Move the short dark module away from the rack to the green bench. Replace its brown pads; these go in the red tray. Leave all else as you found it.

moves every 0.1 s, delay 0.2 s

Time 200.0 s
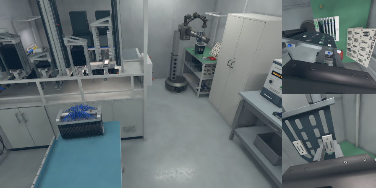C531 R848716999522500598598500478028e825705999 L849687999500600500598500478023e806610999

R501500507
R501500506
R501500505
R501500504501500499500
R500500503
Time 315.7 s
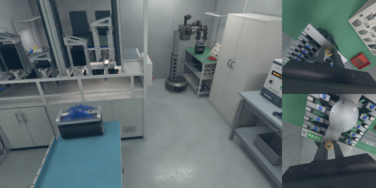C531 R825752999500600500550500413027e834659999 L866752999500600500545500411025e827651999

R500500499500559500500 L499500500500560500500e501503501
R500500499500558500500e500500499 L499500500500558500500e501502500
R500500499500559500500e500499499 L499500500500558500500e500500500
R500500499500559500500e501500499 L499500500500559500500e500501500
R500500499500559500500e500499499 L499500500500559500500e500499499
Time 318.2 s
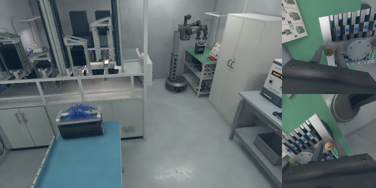C531 R825752999500600500400500501040e833656999 L866752999500600500400500506040e827654999

R500500500500442500500 L500501499501442500500
R500499500500441500500 L500500500500442500500
R500499500500441500500e493485506 L500500500500442500500
R500500500500441500500 L499500501500441500500e501507501
R500500500500442500500e497494502 L499500500500441500500e500502500
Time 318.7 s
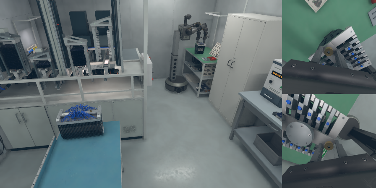C531 R826752999500600500450500414040e830649999 L866752999500600500445500417040e828661999

R499500500500442500500 L500499499500442500500e500499499
R500500499500441500500e501501499 L500500499500441500500e500499499
R500499499500441500500e503504497 L500500499501441500500e500500499
R500500500500442500500 L500500500501442500500e500499498
R500500501500441500500e500500500 L500500500500441500500e500500500
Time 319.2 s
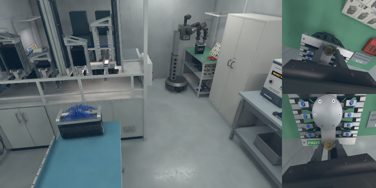C531 R825752999500600500549500413040e830648999 L866752999500600500545500411040e829661999

R500500500500442500500 L499500501500442500500e500500500
R499500500500441500500e501501498 L499500501500441500500e501502500
R500499500500441500500e501500499 L500499499500441500500e499501501
R500500500500442500500e502504498 L500500499500442500500e500500500
R500500500500441500500 L500500500500441500500e500500500
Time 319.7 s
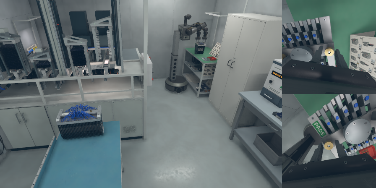C531 R825752999500600500600500499040e829647999 L866752999500600500600500494040e829661999

R500500500500441500500e501501499 L500500500500441500500e500499499
R500499500500441500500 L499499500500441500500e500499500
R499500500500442500500e501502499 L499500500500442500500e500500499
R500500500500441500500 L500500500500441500500
R500501499500446500500 L500500500500446500500
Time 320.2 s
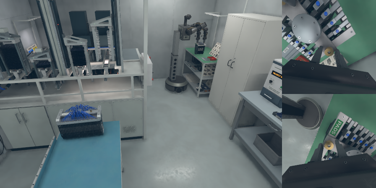C531 R826752999500600500550500586040e829647999 L866752999500600500555500584040e828661999

R500500499500464500500 L500500500500464500500
R499499500
hold
R500500500500500500460 L500499500500500500460
hold
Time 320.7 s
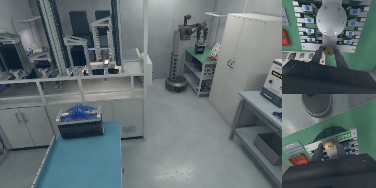C531 R825752999500600500501500600040e828645999 L866752999500600500506500600040e829665999

L500500500
hold
hold
hold
hold
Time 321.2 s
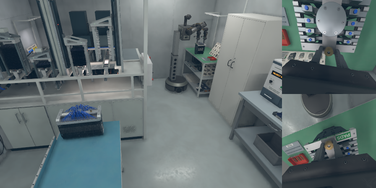C531 R826752999500600500500500600027e828645999 L866752999500600500506500600036e829665999

hold
hold
hold
R500500499500523500500 L500500500500523500500e500492496
R500500499500547500500 L500500500500547500500
R500500499500558500500 L500500500500558500500
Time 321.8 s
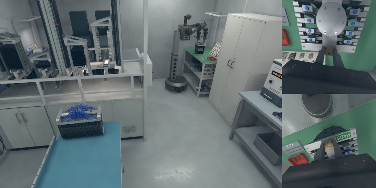C531 R826752999500600500512500599027e828645999 L866752999500600500517500599025e829663999

R500500499500559500500 L500500499500559500500e498485495
R500500499500559500500 L500500499500559500500
R500500499500558500500 L500500499500558500500
R500500499500559501500 L500500499500559500500
R500500499501559500500 L500500499500559500500e498486492
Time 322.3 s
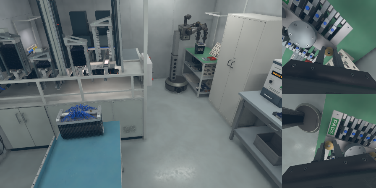C531 R826752999500600500591500540027e832653999 L866752999500600500594500535025e828657999

R500500499500559500500 L499500499500558500500
R500500499500558500500 L499500499500558500500e499493495
R500500499500558500500e501504498 L499500499500558500500e500499500
R500500499500558500500 L499500499500559500500
R500500499500559500500e500499499 L499500499500559500500e500499500
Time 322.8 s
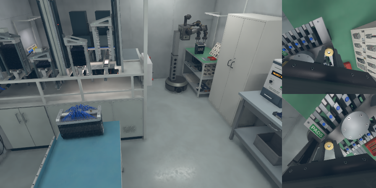C531 R825752999500600500574500433027e834659999 L866752999500600500571500429025e827652999

R500500499500559500500e500499500 L499500499500559500500e500502503
R500500499500559500500e499497501 L499500499500559500500
R501500499500559500500e500499499 L499500500500559500500e500500501
R501500499500558500500e501501499 L499500500500558500500e500503505
R501500499500559500500e500500499 L499500500500559500500e501504504
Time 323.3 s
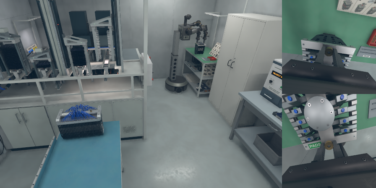C531 R825752999500600500490500401027e834659999 L866752999500600500484500401025e827651999

R501500499500559500500 L499500500500558500500
R501500499500559499500e500499500 L499500500500558500500e500500501
R501500498500558499500e500498500 L499500500500558501500e500503503
R500500498500558500500e499495500 L499500500500558501500
R500500498500559500500 L499500500500559500500e500500500
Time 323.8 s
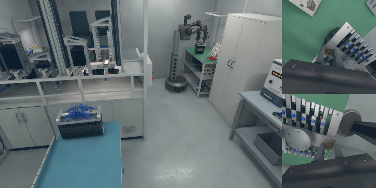C531 R825752999500600500409500459027e834660999 L866752999500600500407500464025e827652999

R500500498500559500500e500499501 L499500500500559500500e500502503
R500500498500559500500e500499501 L499500500500558501500e500501501
R500500499500555500513 L499500500500555500515
R500500499500535500500 L500500500500535500500
L500500500
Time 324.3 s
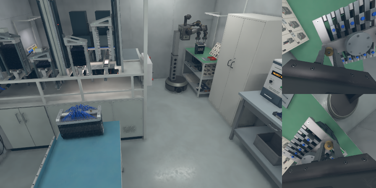C531 R826752999500600500418500558028e835660999 L866752999500600500422500562026e827651999

R499500500500502500500 L500499500500502500500
R499500500500496500500 L500499501500496500500
R499500501500477500500 L500500501500477500500
R500500500500456500500e496487504 L500500500500456500500
R500500500499444500500 L500500499500444500500
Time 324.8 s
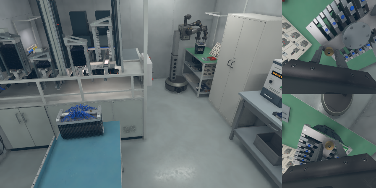C531 R825752999500600500413500550040e835661999 L866752999500600500416500554040e827651999

R500499500500442500500 L500500500500442500500
R500499500500441500500 L499500500500441500500
R500500499500442500500e495485504 L500500500500442500500
R500500500500442500500 L500500500500442500500
R500500500500442500500 L500500500500442500500
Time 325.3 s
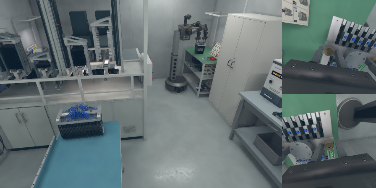C531 R826752999500600500408500460040e832653999 L866752999500600500406500465040e828658999

R499499500500442500500 L499500500500442500500e501509502
R500499500500442500500 L499500500500442500500e500502501
R500499500500442500500e497494502 L500499500501443500500e500498498
R500500499500442500500e500501500 L500499499500443500500e501500498
R500500499500442500500e501501499 L500500499500442500500e500500499
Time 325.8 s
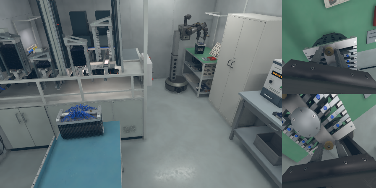C531 R826752999500600500488500401040e829647999 L866752999500600500483500402040e829662999

R500500500500441500500e501502499 L500501500500441500500e500499499
R500500501500442500500 L500500500500442500500e500500500
R500500500500442500500e501501499 L499500500500442500500e500499499
R500499500501442500500 L499500500500441500500e500500500
R499500500501441500500e501502498 L500499500500441500500e501499499
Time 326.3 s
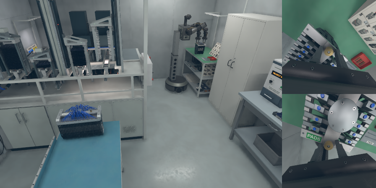C531 R826752999500600499579500439040e829647999 L866753999500600500576500435040e829661999

R500500499500442499500e500501500 L500500499500442500500e501502500
R500501499500442500500e501503499 L500500500500441500500e501501500
R500500500500441500500e500499500 L500500500500441500500e500500499
R500499501500441500500e500500500 L500499501500441500500e500500500
R499499500500441500500e499499501 L499500500500442500500e500499499
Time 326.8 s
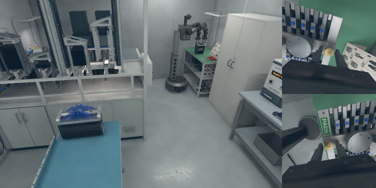C531 R826753999500600500593500538040e830648999 L866752999500600500594500533040e829662999

R499500500500446500500e501502499 L499500500500446500500
R500500500500465500500 L500499499500465500500
hold
hold
R500500500500500500460 L500500500500500500460
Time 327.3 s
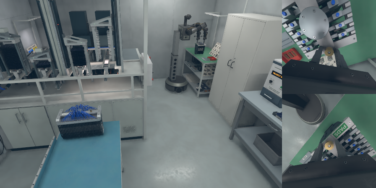C531 R826752999500600500543500590040e830648999 L866752999500600500548500588040e829663999

hold
hold
hold
hold
hold
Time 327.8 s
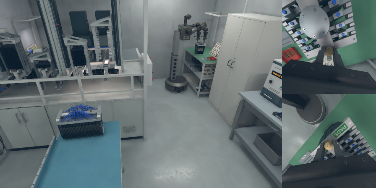C531 R826752999500600500543500590027e830648999 L866752999500600500548500588026e829663999

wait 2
R499500499500523500500 L499500500500523500500
R499500499500546500500 L499500500500546500500e499488496
R500500499500558500500 L500500499500558500500
R500500499500559500500 L500500499500558500500
R500500500500559500500 L500500499500558500500e498486493
R500500500500559500500 L499500499500559500500
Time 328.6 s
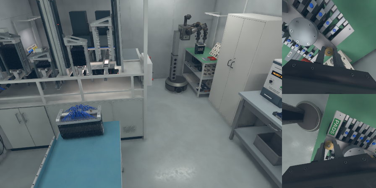C531 R826752999500600500588500548027e832653999 L866752999500600500590500543025e828658999

R500500500500558500500 L499500499500559500500
R500500500500558500500 L499500499500559500500
R500500500500559500500e502506498 L499500499500559500500e499494496
R501500500500559500500e501501499 L499500499500558500500e500499499
R501500500500558500500e501501499 L499500499500557500500e500501500
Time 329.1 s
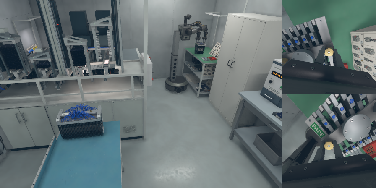C531 R825753999500600500586500448027e834660999 L866752999500600500583500444025e827652999

R501500499501558500500e500499499 L499500499500558500500e500500501
R501500499501558500500e500499499 L499500499500558500500e500500500
R501500499500558500500e500498500 L499500500500559500500e500500500
R501500499500558500500 L499500500500559500500e500500500
R501500499500558500500e500499500 L499500500500558500500e500501501
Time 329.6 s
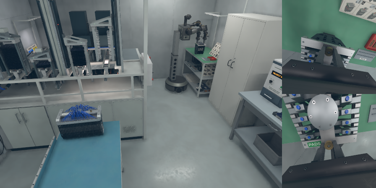C531 R825753999500600500498500400027e834660999 L866753999500600500493500400025e827652999

R501500499500559500500 L499500500500558500500e500500501
R501500498500559499500e500498500 L499500500500558500500e500500501
R501500498500558500500e500499500 L499500500500558500500e500500501
R501500498500559500500e499496500 L499500500500559500500e501502500
R501500498500558500500e500499500 L499500500500558500500e500501500
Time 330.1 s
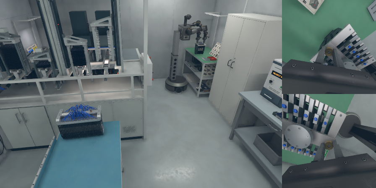C531 R825753999500600500413500450027e834660999 L866753999500600500411500455025e827652999

R500500498500559500500e500502500 L499500500500559500500e500500500
R500500498500560500500e500500500 L499500500500560500500
R500500499500556500500 L499500500500556500500
R501500500500535500500 L499500500500536500500
R501500500500515500500 L499500500501516500500
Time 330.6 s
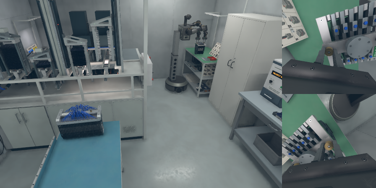C531 R825753999500600500418500557026e834660999 L866753999500600500420500560025e827650999

hold
hold
R501500500500501500515 L499500500500502501515
hold
hold
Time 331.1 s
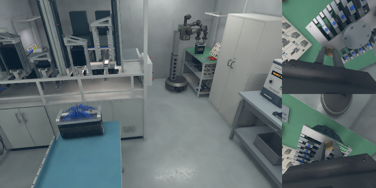C531 R825753999500600500425500567025e835661999 L866753999500600500429500570025e827649999

L500500500
R499499500 L501499500
R499495500 L500495500
R499488500 L500489500
R500476499500499500500e498479496 L499479500
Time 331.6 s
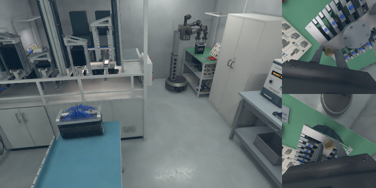C531 R826752999500600500426500567040e835661999 L866752999499600500430500571040e827649999

R500467495500496500520e496468494 L498470502500497500520
R502467483500485500500e498466484 L495468510500487500500
R503474469500473500500 L490472520500477500500
R506484456500461500500 L486482529500467500500
R508492449500455500500 L484491534500460500500
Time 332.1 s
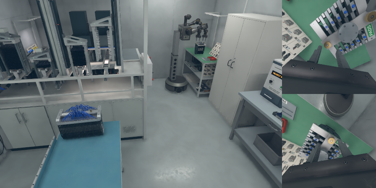C531 R827737999500600501411500545060e834647999 L863738999500600500416500554060e823640999

R509496444499450500500 L482497539500454500500
R509496442499449500500e502484447 L480497541500452501500
R508495442499448500500 L479497543500450501500
R508495443499449500500 L478496544500450500500
R507496448499453500500 L478497544501450500500
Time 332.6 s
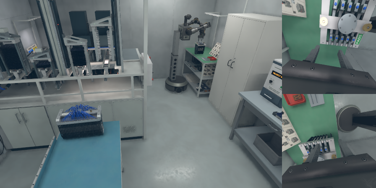C531 R831735999500600500409500459060e837640999 L853736999500600500404500473060e817640999

R506496454499459500500 L479497542501451501500
R505497463499467500500e492494465 L480497541500452501500e477502537
R505498471500474500500e492495472 L481497539500454500500
R503498479500480500500 L483497536500459500500
R502498485500486500500 L485498531500465500500
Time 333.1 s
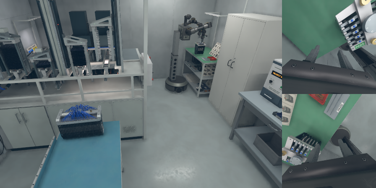C531 R834733999500600500447500415060e833637999 L844734999500600500450500413060e805642999

R501499491499491500500 L488498525501471500500
R501500494499495500500 L490498519501477501500
R501500497 L493499514500483501500
L496499510500489500500
L497499506500493500500
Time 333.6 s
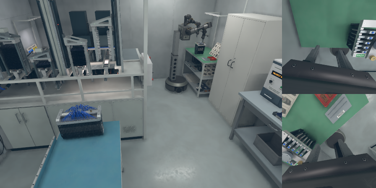C531 R834733999500600500461500408060e832637999 L838733999500600500497500400060e797644999

L498499503500496500500
L499500501
hold
L500500500
hold
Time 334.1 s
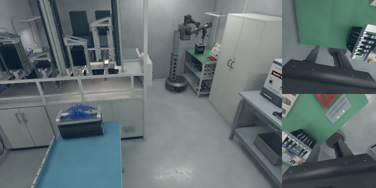C531 R834733999500600500461500408060e832637999 L837733999500600500504500400060e796644999

hold
hold
hold
hold
hold
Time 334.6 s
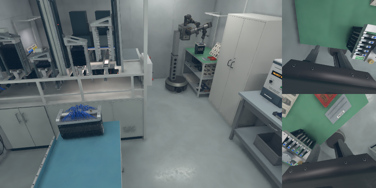C531 R834733999500600500461500408060e832637999 L837733999500600500504500400060e796644999

hold
hold
hold
hold
hold
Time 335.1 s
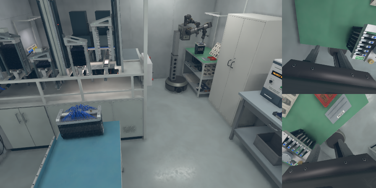C531 R834733999500600500461500408060e832637999 L837733999500600500504500400060e796644999

done
